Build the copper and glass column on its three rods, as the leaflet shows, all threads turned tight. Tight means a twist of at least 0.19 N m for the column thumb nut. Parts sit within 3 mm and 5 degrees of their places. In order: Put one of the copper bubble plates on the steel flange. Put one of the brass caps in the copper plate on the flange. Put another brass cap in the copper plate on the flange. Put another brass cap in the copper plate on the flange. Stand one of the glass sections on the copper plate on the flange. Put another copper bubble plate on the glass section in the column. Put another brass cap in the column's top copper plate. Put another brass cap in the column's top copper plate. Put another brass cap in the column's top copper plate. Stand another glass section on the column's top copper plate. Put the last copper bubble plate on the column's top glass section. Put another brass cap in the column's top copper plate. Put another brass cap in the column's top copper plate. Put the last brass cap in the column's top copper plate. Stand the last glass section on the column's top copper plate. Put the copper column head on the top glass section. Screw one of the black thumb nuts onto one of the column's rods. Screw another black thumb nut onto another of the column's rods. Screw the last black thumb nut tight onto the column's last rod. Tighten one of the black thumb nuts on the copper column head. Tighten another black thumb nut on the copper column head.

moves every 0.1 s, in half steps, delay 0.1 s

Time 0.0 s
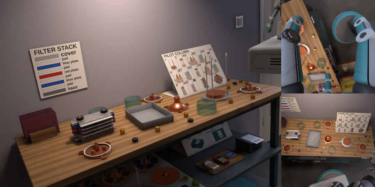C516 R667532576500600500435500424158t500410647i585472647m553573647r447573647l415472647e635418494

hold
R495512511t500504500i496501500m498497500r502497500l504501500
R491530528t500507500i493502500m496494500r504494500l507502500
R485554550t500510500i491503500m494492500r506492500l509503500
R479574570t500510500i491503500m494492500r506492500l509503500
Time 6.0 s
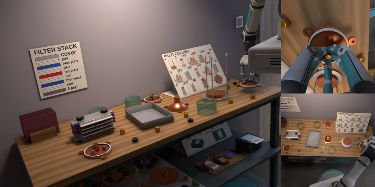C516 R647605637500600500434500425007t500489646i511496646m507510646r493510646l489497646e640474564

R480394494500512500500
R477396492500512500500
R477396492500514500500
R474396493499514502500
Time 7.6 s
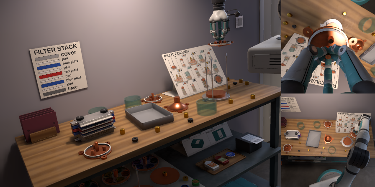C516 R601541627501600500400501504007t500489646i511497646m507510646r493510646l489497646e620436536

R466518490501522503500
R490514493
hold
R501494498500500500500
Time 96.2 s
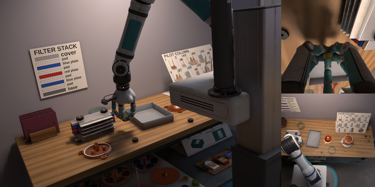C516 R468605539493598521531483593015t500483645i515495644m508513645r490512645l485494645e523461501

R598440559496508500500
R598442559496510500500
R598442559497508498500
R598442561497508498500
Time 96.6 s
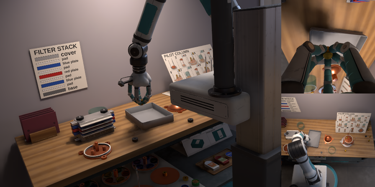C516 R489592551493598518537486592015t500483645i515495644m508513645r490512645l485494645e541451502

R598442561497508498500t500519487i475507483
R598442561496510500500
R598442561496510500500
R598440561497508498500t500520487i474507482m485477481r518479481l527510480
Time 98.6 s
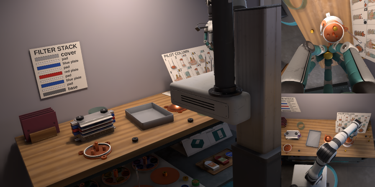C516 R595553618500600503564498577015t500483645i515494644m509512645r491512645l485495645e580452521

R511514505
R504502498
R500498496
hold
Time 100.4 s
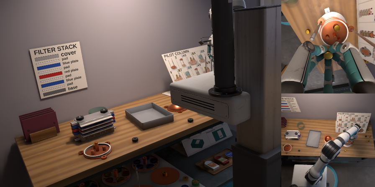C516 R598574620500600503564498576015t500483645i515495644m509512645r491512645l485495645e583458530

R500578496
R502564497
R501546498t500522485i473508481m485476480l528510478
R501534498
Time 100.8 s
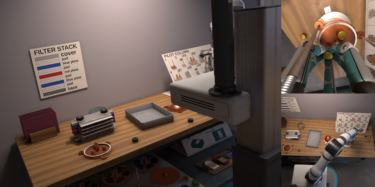C516 R598590619500600503564498576015t500483645i515495644m509512645r491512645l485495645e584464538

R499528497
R499524497
R499514497
hold
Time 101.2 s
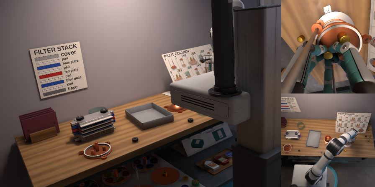C516 R598596620500600503564498576015t500483645i515495644m509512645r491512645l485495645e585467541

hold
Rt500512493i485504491m492487491r510488491l516505490
Rt500501500i499500500m500499500r500499500l501500500
R499500497t500499500i501500500m500501500r500501500l499500500
hold
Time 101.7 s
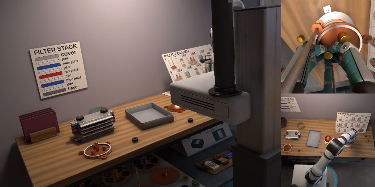C516 R598596620500600503564497576017t500482645i516494645m509513645r490512645l484494645e585468541

R501498498t500500499m500500499r500500499l500500499
R501496498t500499499i501500499m501500499r500500499l500500499
R501492498t500497500i503499500m502502500r498502500l497499500
R499482497t500497500i504499500r498502500l497499500
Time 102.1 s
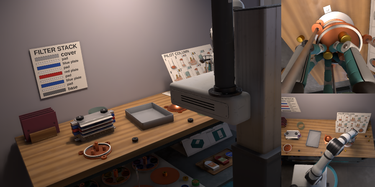C516 R598596620500600503564498576020t500481645i517494645m510514645r489514645l482494645e585468541

R499464497t500498500r499502500
R499444497i502499501m502503501r498503501l498500501
R501416498t500498501i502499501m502503501r498503501l498500501
R499394497i502499501m502503501r498503501l497500501
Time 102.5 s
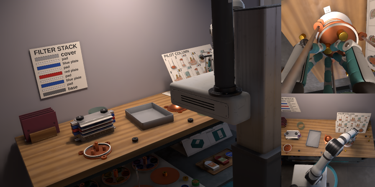C516 R598589620500600503564498576026t500478645i521493645m512517645r488516645l480493645e584464538

R499382497t500498501i502500501
R500380496498498499500
R504388486498486499500
R507410474498470499500m501501500
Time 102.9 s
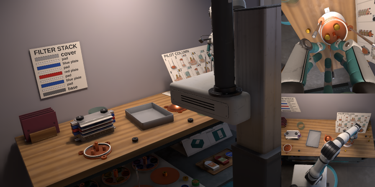C516 R598565619501600503564497577031t500476646i523493646m514519646r486519646l477493646e582456528

R512470455497452501500r500501500
R516532446497438501500
R517578444498434499500
R517600444498436499500
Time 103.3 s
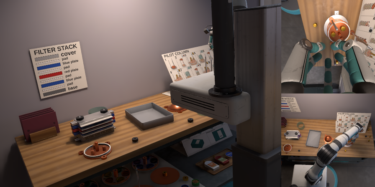C516 R600558611500600502535498593033t500476646i523493646m515520646r486520646l477493646e582452520

R516610446498438499500
R514610449498442499500
R513604454498448499500
R510594459498454499500
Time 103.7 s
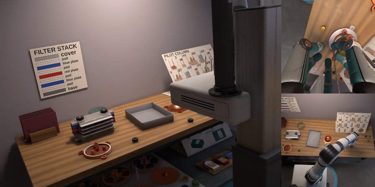C516 R604581600500600501490499600033t500476646i523493646m515520646r486520646l477493646e585454523

R507572471500470500500
R504548486500486500500
R502524494
hold
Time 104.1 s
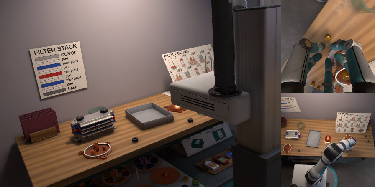C516 R605597594500600500467500594033t500476646i523493646m515520646r486520646l477493646e588458529

hold
hold
hold
R501518498
R501538498
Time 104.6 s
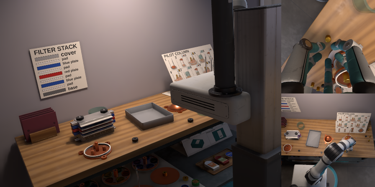C516 R605598594500600500467500594033t500476646i523493646m515520646r486520646l477493646e588459530

R501558498
R501566498
R499564497
R501554498
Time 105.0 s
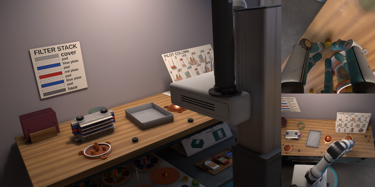C516 R605610594500600499467501594033t500476646i523493646m515520646r486520646l477493646e590465537

R501544498
R499532497
R499516497
R499504497
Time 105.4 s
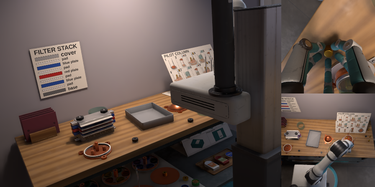C516 R606620594500600500467500594033t500476646i523493646m515520646r486520646l477493646e591471543

hold
hold
Rt500503500i498501500m498498500r501498500l503501500
R501498498502498501500t500504500i496501500m497497500r502497500l504501500
Rt500504500m497497500r502497500l504501500
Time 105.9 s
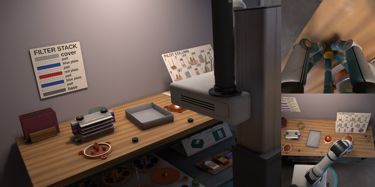C516 R605621594500600500467500594032t500476646i523493646m514520646r486520646l477493646e591471543

R499498497500498500500t500504500i496501500m497496500r502496500l505501500
Rt500504500i496501500m498496500r502496500l504501500
Rm498497500r503496500
Rt500506497i491503495m495492495r506493495l509503495
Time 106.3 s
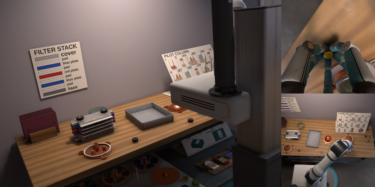C516 R605621594500600500466500594022t500482646i518494646m511516647r488516646l482494647e592471543

R501494498t500513492i481506488m488483487r512484488l520507487
R500474500t500517489i477508484m485480483r514481484l524508483
R498446499t500515491i479507486m487482486r513483486l521507485
R496420500500492500500t500515490i478507485m487481485r514482485l523508484
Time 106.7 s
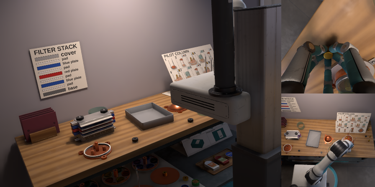C516 R606619594500600500466500594016t500484645i515495645m509514645r490513645l485495645e591470542

R495404504500484500500t500516490i476506484m486479484r515481484l524509483
R491396511500476500500t500517489i476506483m486479483r516480483
R487396513500468500500i475507482m486478482r516480482l525510482
R486398515500464500500
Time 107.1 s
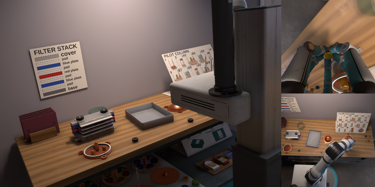C516 R604600596500600500456500590016t500484645i515496645m509514645r490513645l485495645e588460531

R486398515500462500500
R486396515500462500500t500518488m486478482r517480482l526510481
R486396517500462500500
R487398527500458500500i474507482m485477482r517479482
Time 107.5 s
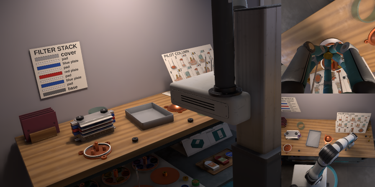C516 R601578599500600501433500574016t500485645i515496645m509514645r490513645l485495645e583452521

R486402541497454501500
R488416571497450501500
R492434597500448500500
R494462608500454500500
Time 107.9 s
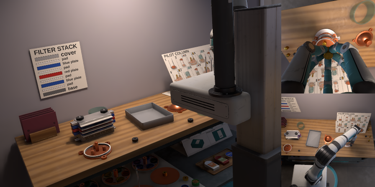C516 R598557609500600500412500547016t500485645i515495645m509514645r490513645l485495645e581451519

R497486603500462500500
R500510574502474501500
R502522542502486501500
R501516513
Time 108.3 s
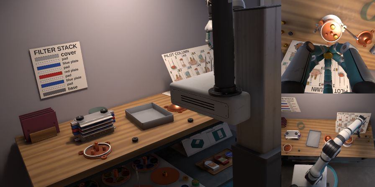C516 R597553630500600499402500520016t500485645i515495645m509514645r490513645l485495645e582461534

hold
hold
R499498497503500499500
hold
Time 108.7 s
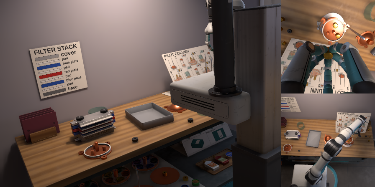C516 R597556632500600499402500518016t500485645i515495645m509514645r490513645l485495645e583463536

hold
R499522497
R501548498i474506482m486477481r517479481
R501576498
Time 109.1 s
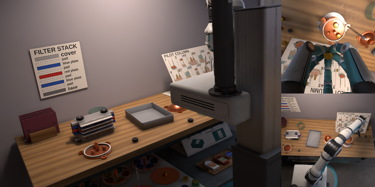C516 R597557632500600501402500518016t500485645i515495645m509514645r490513645l485495645e583463536

R499590497
R499596497
R499592497
R499578497
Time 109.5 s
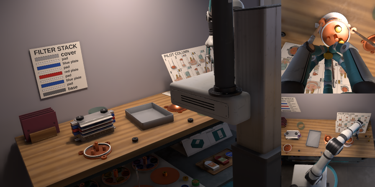C516 R597576632500600500402500518016t500485645i515495645m509513645r490513645l485495645e584468542

R499562497
R500546496
R500534496
R499528497
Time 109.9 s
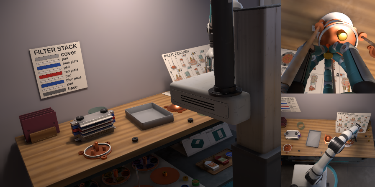C516 R597591632500600500402500518016t500485645i515495645m509513645r490513645l485495645e584474547

R499524497
R499514497
hold
hold
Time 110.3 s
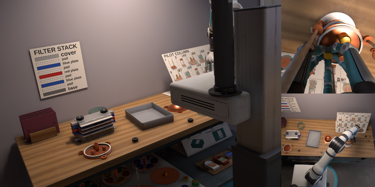C516 R597596632500600501402500518016t500485645i515495645m509513645r490513645l485495645e585476548

Rt500510495i486503492m492487492r509488492l514506492
R501500498t500501500i499500500m500499500r500499500l501500500
Rt500499500i501500500m500501500r500501500l499500500
R499500497m500500499
Rt500500499i500500499m500500499r500500499l500500499
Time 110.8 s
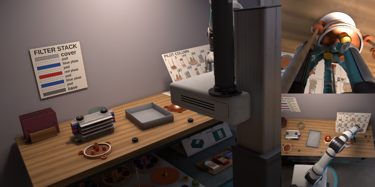C516 R598596632500600501402500518020t500483645i517495645m510515646r489514645l483494646e585476548

R499496497t500499499i501500499r500500499l500500499
R500492496t500495500i505498500m503504500r497504500l495499500
R500482496t500489501i511496501m507509501r494509501l489497501
R499462497t500486501i515495501m509512501r492511501l486496501
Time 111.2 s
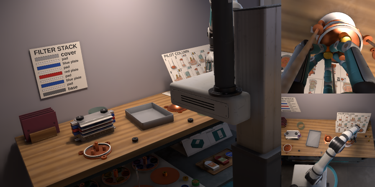C516 R598595632500600500402500518025t500479645i520494645m512517645r487517645l481494645e585476548

R499438497t500487501i514496501m508511501r492511501l487496501
R499408497t500488501i512496501m507510501r493510501l488496501
R499384497t500489501i510497501m507509501r493510501l489496501
R498370499t500489500i510497500m507509500r493510500l489496500
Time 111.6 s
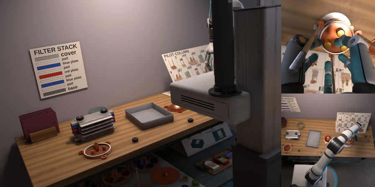C516 R598580632500600501402500518058t500462647i536488646m521530646r478530646l465489647e584470544

R491372496t500489500i511496500m507510500r493510500l489496500
R457394486t500489500i511496500m507510500r493510500l489496500
R418424476t500489500i511496500m507510500r493510500l489496500
R388458468t500489500i511496500m507510500r493510500l489496500
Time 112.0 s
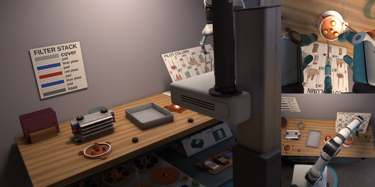C516 R591556630500600501402500518086t500448647i548484646m530541647r470541647l452484647e581461535

R375486464t500489500i512496500m507509500r493510500l488497500
R372498462t500492500m505507500l491498500
R374502463
R374506463
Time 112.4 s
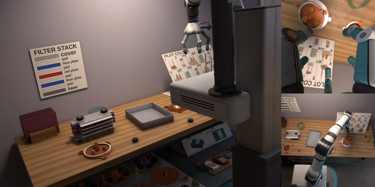C516 R564552623501600501402500518111t500436647i560480647m537551647r462552647l439481647e572456528

R375512464499500502500i501500500
R375522464
R377530466
R380536465
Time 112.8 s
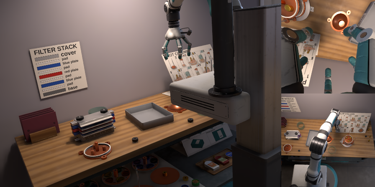C516 R537556616501600500402501518113t500435647i561480646m538552647r462552647l438480647e563455525

R381540466
R381542466
R381542466
R381542466
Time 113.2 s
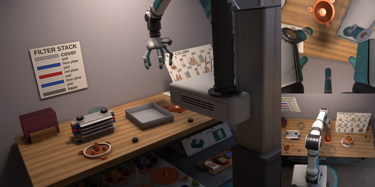C516 R511565609501600500402501518113t500435647i561480646m538552647r462552647l438480647e552458526

R381542466
R383542467
R383542467
R383542467
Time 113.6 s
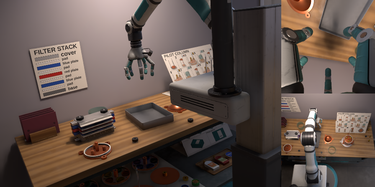C516 R485575602501600500402501518113t500435647i562480646m538552647r462552647l438480647e539464528

R381542466
R383542467
R383544467
R383544467
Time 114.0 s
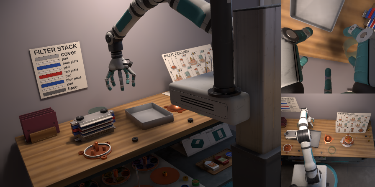C516 R458585595501600500402501518113t500435647i562480646m538552647r462552647l438480647e525476529

R384542465
R389540469
R400538471
R432538480
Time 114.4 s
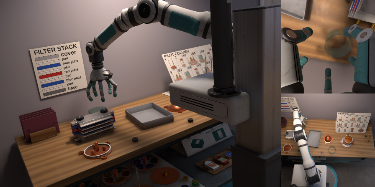C516 R433594588501600500402501518113t500435647i562480646m538552647r462552647l438480647e510494529

R466536490
R492520497
R501504498
hold
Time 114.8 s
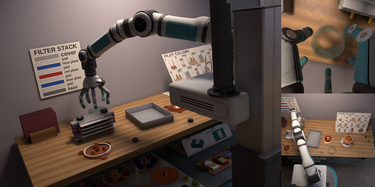C516 R426601586500600500402500518113t500435647i562480646m538552647r462552647l438480647e505506529

R503498499
hold
R503502499
R504516500
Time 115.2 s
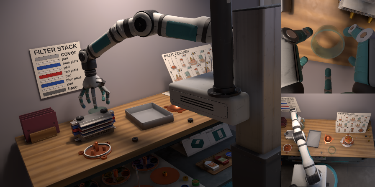C516 R426601586500600500402500518113t500435647i562480646m538552647r462552647l438480647e505506529

R504536500
R503550499
R503552499
R503544499
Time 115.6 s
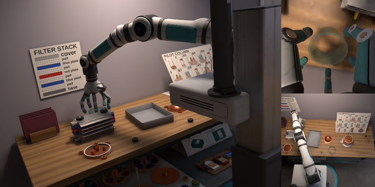C516 R426609586500600500402500518113t500435647i562480646m538552647r462552647l438480647e504510529

R504534498
R504518498
hold
hold
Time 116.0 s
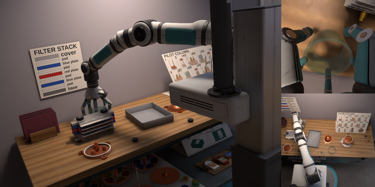C516 R426616586500600500402500518113t500435647i562480646m538552647r462552647l438480647e503515530

hold
hold
R504496500
hold
R506496499
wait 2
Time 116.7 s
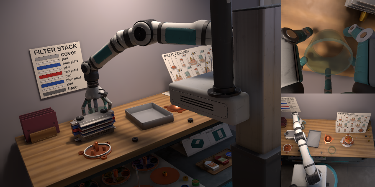C516 R426616586500600500402500518113t500435647i562480646m538552647r462552647l438480647e503515530

hold
Rt500504500i496501500m498497500r502497500l503500500
Rt500507500i493502500m496494500r504494500l506502500
Rt500510500i490503500m494492500r506492500l509503500
Rt500509500i495502500m497496500r503496500l510503500
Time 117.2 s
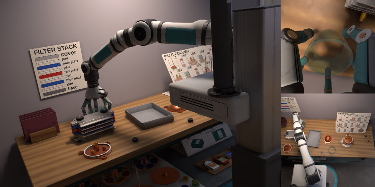C516 R426616586500600500402500518104t500440647i557481646m535549647r465549647l442481647e503515530

Rt500504500i495502500m497496500r503496500l504501500
Rt500499500i499500500m500499500r500499500
Rt500512498i483506497m489485497r511485497l516505497
Rt500525494i467511491m479471491r521471491l533511490
Rt500533490i456515483m473463483r528463483l543514483
Rt500528492i461513487m476467487r525467487l538513487
R503496499t500524494i467511490m479471490r522472490l533511490
Rt500520495i471510492m481475492r519476492l528509492
Rt500518496i474509494m483478494r517478494l525508494
Rt500516497i476508495m484480495r516480495l523507495
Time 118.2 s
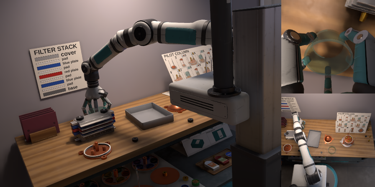C516 R426616586500600500402500518093t500447646i551483646m533545646r467544646l449484646e503515530

Rt500515497i478508495m485481495r515481495l522507495
R504482500i478507495m486482495r515482495l521507495
R507458500
R521432504
R542418508
